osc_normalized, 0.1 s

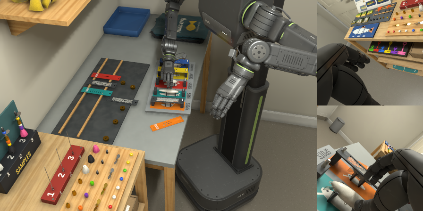R 269 -131 887, 25 33 -91, 50 76 42, 33, tips 13 16 105, 20 62 105, 6 63 105, -8 34 56, -18 33 50. L 381 389 1206, 0 0 -100, -99 -17 0, 81, tips 13 10 103, 18 -89 104, 3 -90 105, -11 -90 102, -24 -88 86. Base. Camera 958 1016 1963, -35 -65 -67, -87 49 -2

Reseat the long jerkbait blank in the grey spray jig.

[0.000, 0.000, 0.000, 0.000, 0.000, 0.000, 0.15, -0.001, -0.007, 0.005, -0.003, 0.016, 0.003, -0.003, -0.013, -0.003, 0.000, 0.000, 0.000, 0.000, 0.000, 0.000, 0.000, 0.000, 0.000, 0.000, 0.000, 0.000, -1.00, 0.000, 0.000, 0.000, 0.000, 0.000, 0.000, 0.000, 0.000, 0.000, 0.000, 0.000, 0.000, 0.000, 0.000, 0.000, 0.000, 0.000, 0.000]
